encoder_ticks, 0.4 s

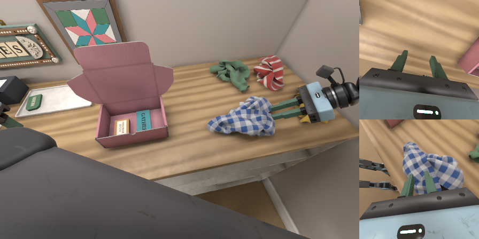R joints 104 49 -77 83 122 -71 -69, 564 -194 107, -5 71 -70, 100 8 0, 27. L joints 125 122 -88 130 92 -99 44, 221 539 123, 0 0 -100, 59 -81 0, 58. Torso joints 392. Base. Head 18 54. Camera 189 23 466, 56 18 -81, 31 -95 0
3233,2607,1168,2994,3440,1243,1267,27,3475,3437,1041,3525,3094,926,2548,58,392,0,0,2048,2254,2664

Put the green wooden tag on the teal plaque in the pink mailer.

3235,2604,1158,2989,3444,1246,1262,27,3462,3492,1032,3339,3051,939,2330,58,394,0,0,2048,2254,2664
